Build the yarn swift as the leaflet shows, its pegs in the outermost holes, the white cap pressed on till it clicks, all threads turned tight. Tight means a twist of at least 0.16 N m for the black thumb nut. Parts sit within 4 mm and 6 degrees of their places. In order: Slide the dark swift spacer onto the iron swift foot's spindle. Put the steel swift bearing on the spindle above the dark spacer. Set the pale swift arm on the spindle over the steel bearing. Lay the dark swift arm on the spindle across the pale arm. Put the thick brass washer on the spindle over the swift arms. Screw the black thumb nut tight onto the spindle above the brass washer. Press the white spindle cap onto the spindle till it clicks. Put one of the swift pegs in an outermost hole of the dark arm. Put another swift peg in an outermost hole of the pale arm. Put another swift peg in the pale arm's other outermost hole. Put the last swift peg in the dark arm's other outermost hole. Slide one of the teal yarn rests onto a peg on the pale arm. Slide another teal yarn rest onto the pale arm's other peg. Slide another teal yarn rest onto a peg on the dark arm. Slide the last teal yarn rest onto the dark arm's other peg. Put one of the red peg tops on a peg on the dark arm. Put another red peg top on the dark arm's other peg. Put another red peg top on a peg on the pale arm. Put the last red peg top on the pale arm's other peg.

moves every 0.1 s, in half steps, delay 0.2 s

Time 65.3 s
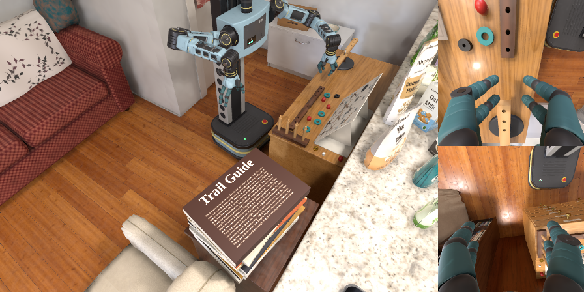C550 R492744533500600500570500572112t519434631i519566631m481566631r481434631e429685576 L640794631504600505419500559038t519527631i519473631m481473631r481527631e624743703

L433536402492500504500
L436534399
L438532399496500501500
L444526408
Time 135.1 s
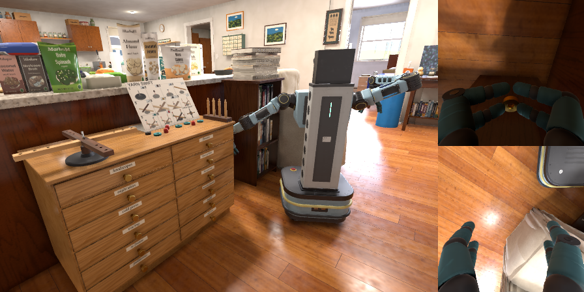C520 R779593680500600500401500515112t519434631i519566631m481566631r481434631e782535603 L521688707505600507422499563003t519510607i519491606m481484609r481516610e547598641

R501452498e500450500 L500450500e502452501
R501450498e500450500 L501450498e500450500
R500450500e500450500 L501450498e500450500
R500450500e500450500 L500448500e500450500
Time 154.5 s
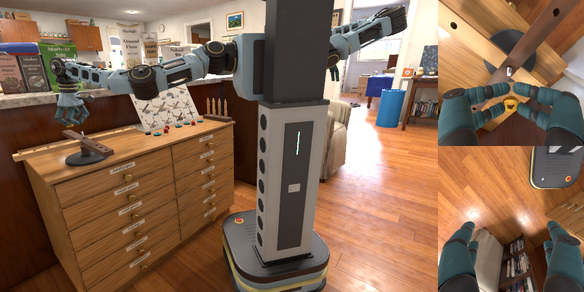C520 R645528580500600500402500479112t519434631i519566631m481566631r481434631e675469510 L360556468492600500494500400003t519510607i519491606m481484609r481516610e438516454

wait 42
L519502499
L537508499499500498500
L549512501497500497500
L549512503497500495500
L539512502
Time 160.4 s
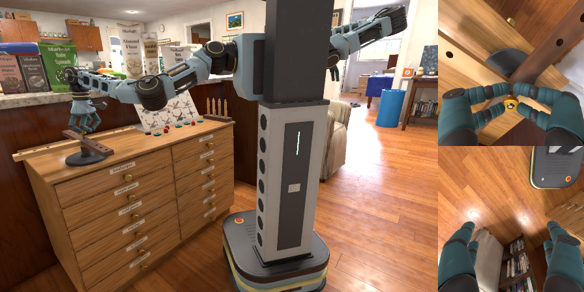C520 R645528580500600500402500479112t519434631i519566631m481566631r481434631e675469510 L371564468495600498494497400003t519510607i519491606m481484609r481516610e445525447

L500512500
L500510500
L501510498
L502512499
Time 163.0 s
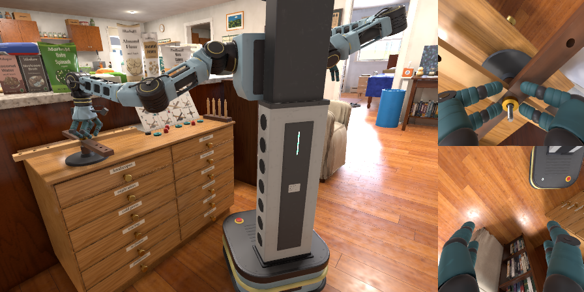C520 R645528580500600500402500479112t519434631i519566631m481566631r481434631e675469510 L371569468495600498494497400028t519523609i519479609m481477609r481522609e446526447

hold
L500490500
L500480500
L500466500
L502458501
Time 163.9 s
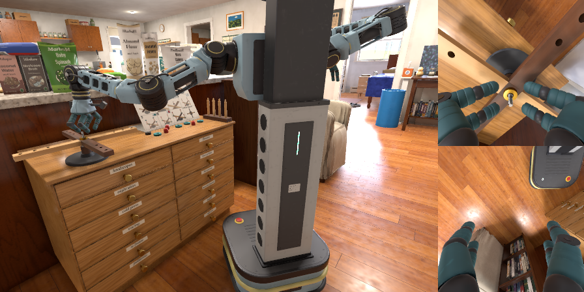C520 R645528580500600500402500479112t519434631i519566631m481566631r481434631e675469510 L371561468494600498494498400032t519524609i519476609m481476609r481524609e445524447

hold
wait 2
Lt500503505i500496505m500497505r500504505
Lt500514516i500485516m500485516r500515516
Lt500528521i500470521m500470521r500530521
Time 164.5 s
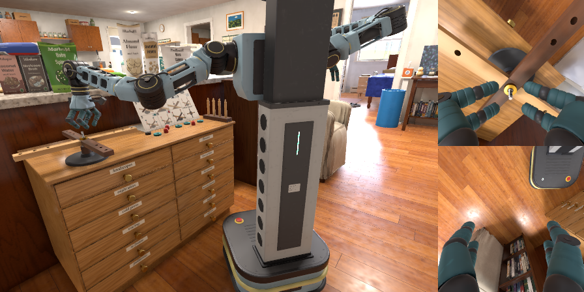C520 R645528580500600500402500479112t519434631i519566631m481566631r481434631e675469510 L371559468494600498494497400032t519524609i519476609m481476609r481524609e444523448

Lt500535515i500466516m500466516r500534516
Lt500524506i500472507m500472507r500528507
Lt500511501
Lt500505500i500493500
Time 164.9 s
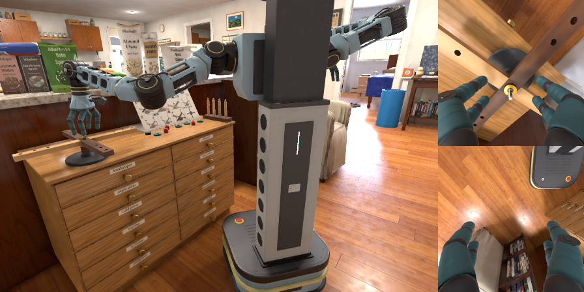C520 R645528580500600500402500479112t519434631i519566631m481566631r481434631e675469510 L371559468494600498494497400097t519558631i519445630m481444631r481555631e444523448

Lm500498500
L502496499t500498500i500505500m500504500r500496500
L502480499t500488500i500513500m500513500r500488500
L500460500t500488500i500512500r500488500
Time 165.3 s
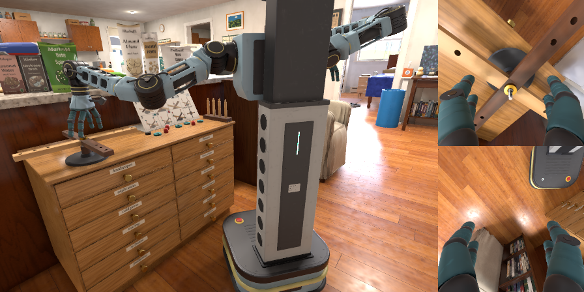C520 R645528580500600500402500479112t519434631i519566631m481566631r481434631e675469510 L371559468494600498494497400112t519565631i519435631m481435631r481565631e444523448

L496448507500494500500t500489500i500512500m500512500r500489500
L489446518500484500500t500489500i500512500m500512500r500489500
L482454530500472500500t500489500i500512500m500512500r500489500
L479462542502462501500t500489500i500512500m500512500r500489500e469468531
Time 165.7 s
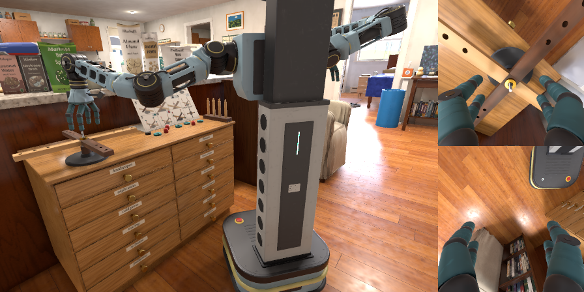C520 R645528580500600500402500479112t519434631i519566631m481566631r481434631e675469510 L370551470495600498498498400083t519550631i519451631m481450631r481551631e442520449

L479472550502456501500t500489500i500512500m500512500r500489500
L483478556502456501500t500489500i500512500m500512500r500489500
L489484559502456501500t500488500i500512500m500512500r500488500
L494490561500456500500t500488500i500512500m500512500r500488500
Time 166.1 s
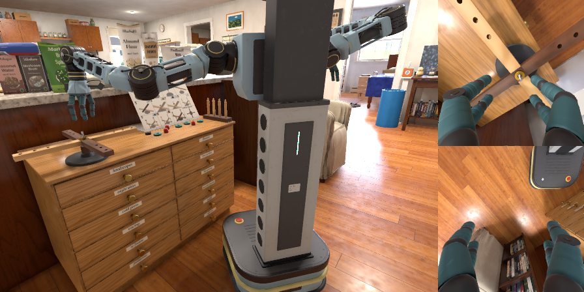C520 R645528580500600500402500479112t519434631i519566631m481566631r481434631e675469510 L366546478496600497523498403054t519535631i519465631m481464631r481538631e437515455

L502498563502454501500t500494500i500505500m500505500r500489500
L508502562502456501500t500495500i500505500m500506500r500494500
L515508560502456501500t500497499i500503499m500503499r500498499
L520510557502456501500t500494498i500509498m500509498r500493498
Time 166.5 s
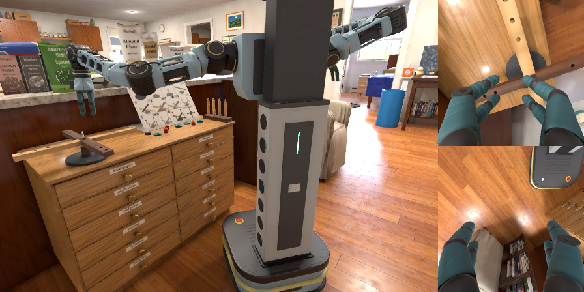C520 R645528580500600500402500479112t519434631i519566631m481566631r481434631e675469510 L366545490496600496550498413034t519525632i519474631m481474631r481525632e434513461

L527514555504456501500t500499500i500502500m500502500r500498500
L532516552504456501500t500501500e502510501
L537520549502456501500t500502501e502510499
L537520547502456499500e502510501
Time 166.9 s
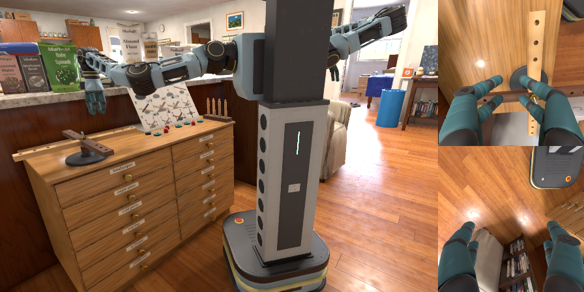C520 R645528580500600500402500479112t519434631i519566631m481566631r481434631e675469510 L370547500497600495572499431027t519522631i519479631m481478631r481522631e434514462

L540522544504456499500i500499500m500499500e502514501
L540522544504454499500
L543522542504454499500
L543522540504456499500
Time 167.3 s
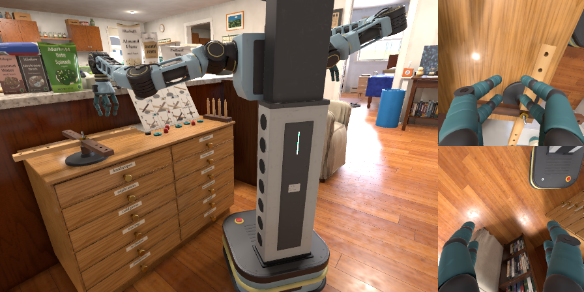C520 R645528580500600500402500479112t519434631i519566631m481566631r481434631e675469510 L377551508498600495589500454029t519523631i519477631m481477631r481523631e434516462

L546524539502456499500
L546524539502456501500
L546524539502456501500
L544524538504456499500
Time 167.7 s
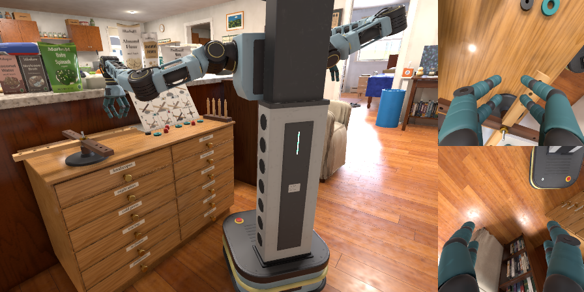C520 R645528580500600500402500479112t519434631i519566631m481566631r481434631e675469510 L385556516499600496598500480030t519523631i519477631m481477631r481523631e435519463

L544524538504456499500
L544524538504454499500e503512503
L543524540502454499500
L541524542502456501500
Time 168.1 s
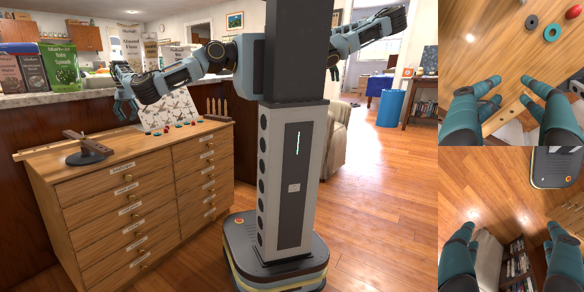C520 R645528580500600500402500479112t519434631i519566631m481566631r481434631e675469510 L393560523499600497600501509030t519523631i519477631m481477631r481523631e436522463

L538524543502456501500
L538524543504456501500
L533524546504456499500
L531524547502456499500
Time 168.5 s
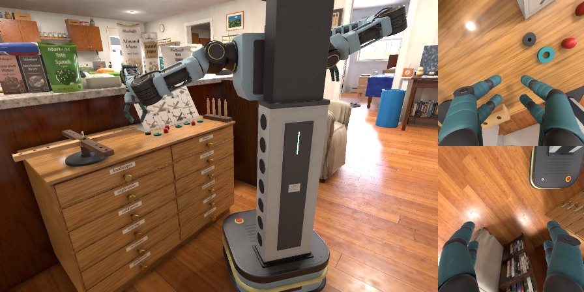C520 R645528581500600500402500479112t519434631i519566631m481566631r481434631e675469510 L400565531500600497593501536030t519523631i519477631m481477631r481523631e436523466

L524524552502454501500
L517524552502454501500
L506524555504456501500e488490538
L496524555504456501500e490496545
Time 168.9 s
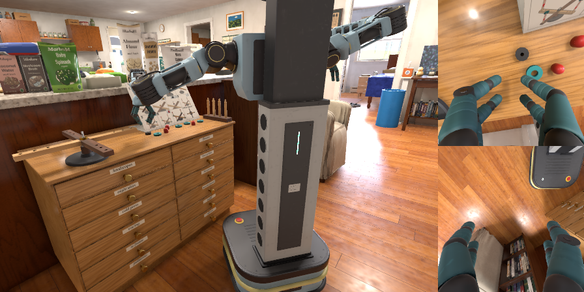C520 R645528581500600500402500479112t519434631i519566631m481566631r481434631e675469510 L405570540500600498579502561030t519523631i519477631m481477631r481523631e435523471

L487524548504458501500
L482524539504462501500
L483520525502474501500
hold
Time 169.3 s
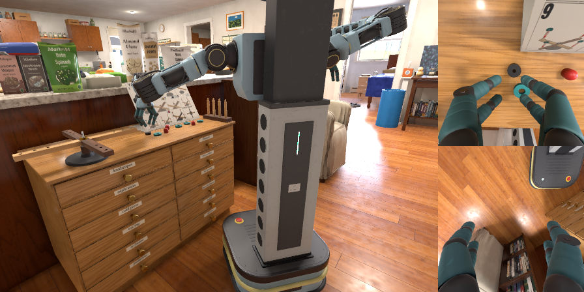C520 R645528581500600500402500479112t519434631i519566631m481566631r481434631e675469510 L404574549500600499560501580030t519523631i519477631m481477631r481523631e434524479

hold
hold
hold
L501498498502500501500
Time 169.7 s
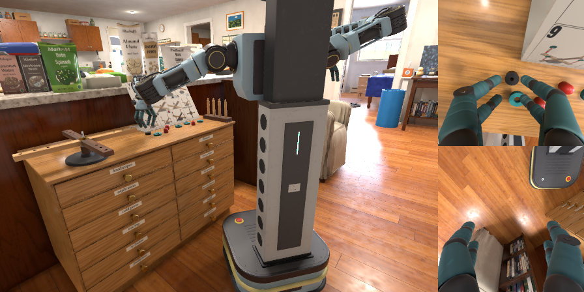C520 R645528580500600500402500479112t519434631i519566631m481566631r481434631e675469510 L403576550500600499556501583030t519523631i519477631m481477631r481523631e434525481

hold
hold
hold
L500516500
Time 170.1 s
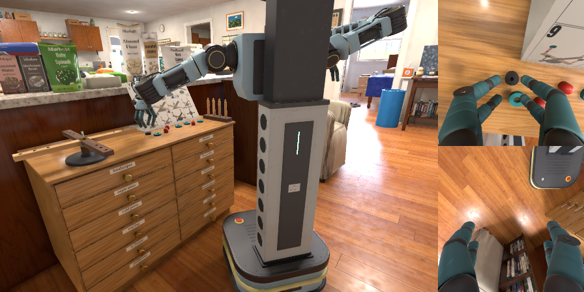C520 R645528580500600500402500479112t519434631i519566631m481566631r481434631e675469510 L403576550500600500556500583030t519523631i519477631m481477631r481523631e434525481

L501534502
L501542502
L502538501
L501534498
L501528498
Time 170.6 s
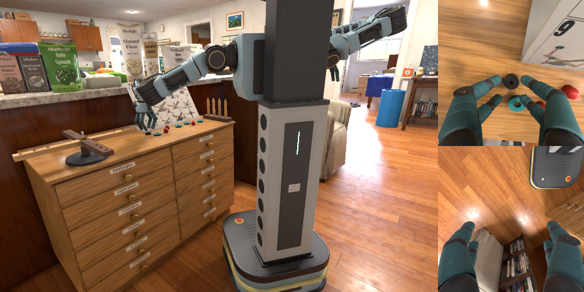C520 R645528581500600500402500479112t519434631i519566631m481566631r481434631e675469510 L403582551500600500556500583030t519523631i519477631m481477631r481523631e435528482

L501518498
hold
hold
hold
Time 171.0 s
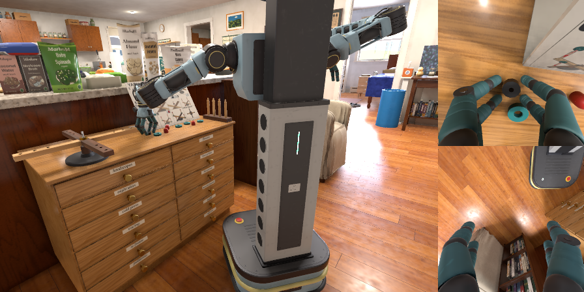C520 R645528581500600500402500479112t519434631i519566631m481566631r481434631e675469510 L402586551500600500556500583030t519523631i519477631m481477631r481523631e436529482

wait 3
Lt500488500i500512500m500512500r500488500
hold
Lt500496499i500505499m500505499r500495499
Lt500491496i500513495m500514495r500486494
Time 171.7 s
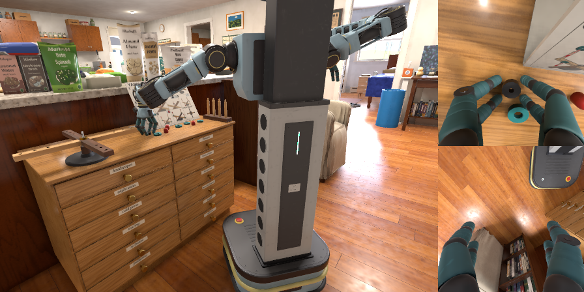C520 R646528580500600500402500479112t519434631i519566631m481566631r481434631e675469510 L403586551500600500556500583018t519517632i519482631m481482631r481518632e436529482

Lt500486494i500520491m500520491r500479490
Lt500486494i500521490m500521490r500478490
L500490500m500517491
L500476500i500517491m500515492
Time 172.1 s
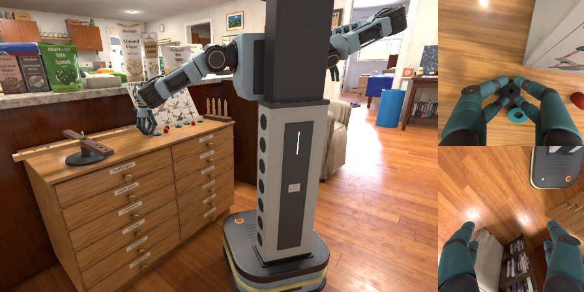C520 R645528581500600500402500479112t519434631i519566631m481566631r481434631e675469510 L403586551500600500556500583003t519509629i519489630m481492629r481510629e436529482

L497468495t499491496i500515492m500513493r500486493
L493466486t499492497i500514493m500512494r500488494
L483468469500502500500
L472470449500506500500i500514494m500511495r500488494
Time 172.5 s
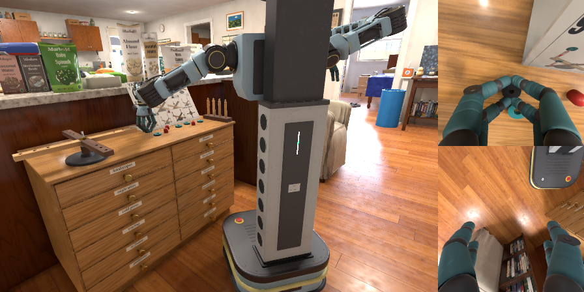C520 R645528581500600500402500479112t519434631i519566631m481566631r481434631e675469510 L402583551500600500556500583000t520507628i519493629m481495628r481505628e435527481

L459466429500514500500t499493497i500513494m500510495r500489495
L448462414500522500500t499494498i500512495m500509496r500490496
L442456404500528500500t499495498i500511495m500508496r500492496
L438454397498532499500i500510496m500507497r500493496
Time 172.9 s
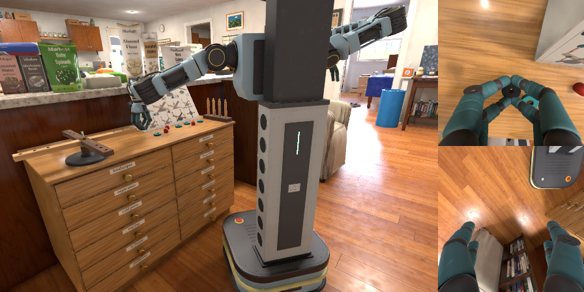C520 R645528581500600500402500479112t519434631i519566631m481566631r481434631e675469510 L396577541500600500560500580000t520507629i519492629m481495628r481506629e434522473

L439454393498534501500t499496499i500508497m500505498r500494498
L440454391498534501500t499497499i500506498m500503499r500496498
L440452389498534501500t499498499i500506498r500496499
L444452390498532499500t499499500i500505499m500501500r500497500
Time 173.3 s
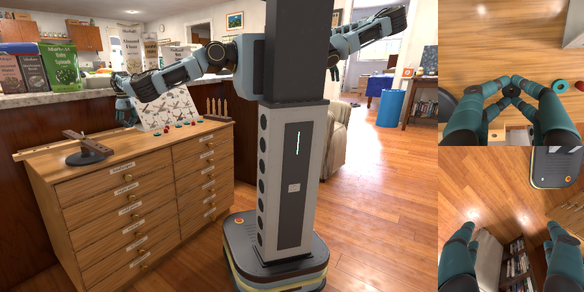C520 R645528580500600500402500479112t519434631i519566631m481566631r481434631e675469510 L385569524500600501575499566000t520507629i519491630m481494629r481506629e435521465

L448452389498532501500t499500500i500503499m500500501r500499500
L451454386498534501500t499501500i500502499m500499500r500500501
L456454383496534501500i500502499m500499500r500501500
L463454381496534501500t499501501i500501500m500498501
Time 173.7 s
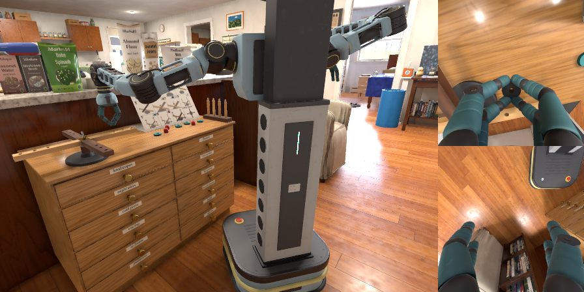C520 R645528580500600500402500479112t519434631i519566631m481566631r481434631e675469510 L374560504500600502587499550001t520508630i519491630m481493629r481507630e436520461

L470458378496532501500r500501500
L479464377498532501500e505480474
L488474381498530499500t499501500m500498501r500501501
L498488390496528499500i500501500r500501501
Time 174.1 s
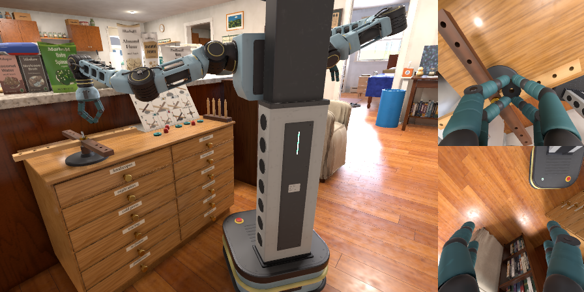C520 R645528580500600500402500479112t519434631i519566631m481566631r481434631e675469510 L367552483500600502595500530002t520508631i519491631m481493630r481508630e437517457

L505504410496522501500i500499500m500498501
L507520434496516501500r500501500
L506522460498510501500
L505516481
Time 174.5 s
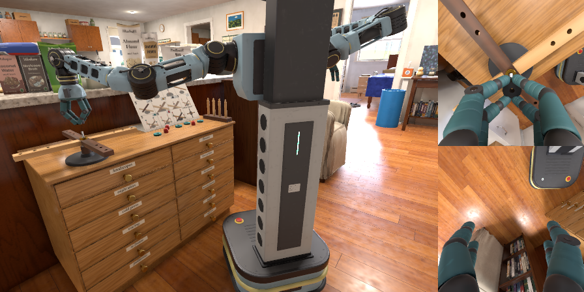C520 R645528580500600500402500479112t519434631i519566631m481566631r481434631e675469510 L366550465500600501599500514002t520509630i519491631m481492630r481509631e439516453

hold
L503500497498500499500
hold
hold
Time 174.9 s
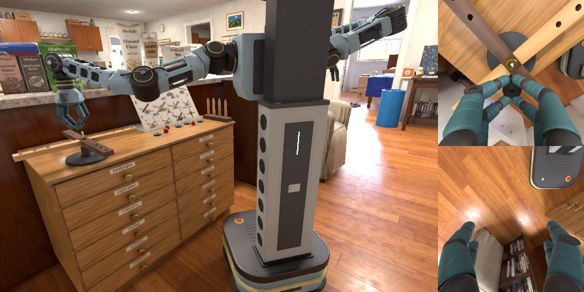C520 R645528580500600500402500479112t519434631i519566631m481566631r481434631e675469510 L366553461500600501599500511002t520509630i519491630m481492630r481509630e440517451

L500500500
hold
hold
hold
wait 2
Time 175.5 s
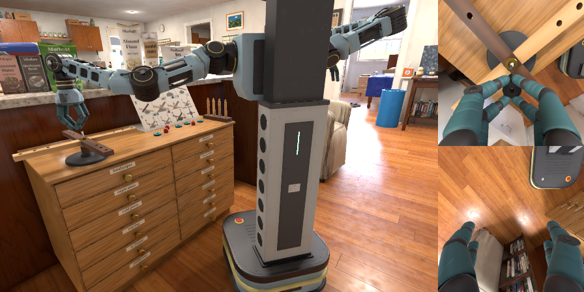C520 R645528580500600500402500479112t519434631i519566631m481566631r481434631e675469510 L366553461500600500599500511002t520509630i519491630m481492630r481509630e439517452

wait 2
L500502515
L497506528
L496510538
L495510536
L497510526
L498508514
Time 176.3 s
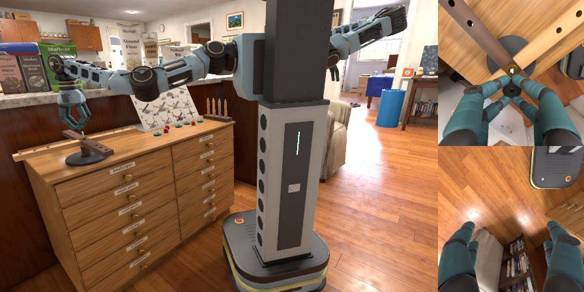C520 R645528580500600500402500479112t519434631i519566631m481566631r481434631e675469510 L365554466500600500599500511002t520509630i519491630m481492630r481509630e438517454

L500510506
L502510501
L502512501
L502510499
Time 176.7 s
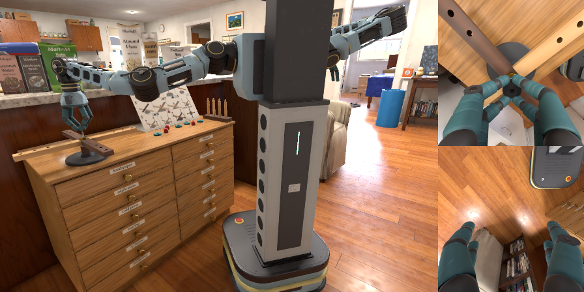C520 R645528580500600500402500479112t519434631i519566631m481566631r481434631e675469510 L365556469500600500599500511002t520509630i519491630m481492630r481509630e438518454

hold
hold
L500502500
hold
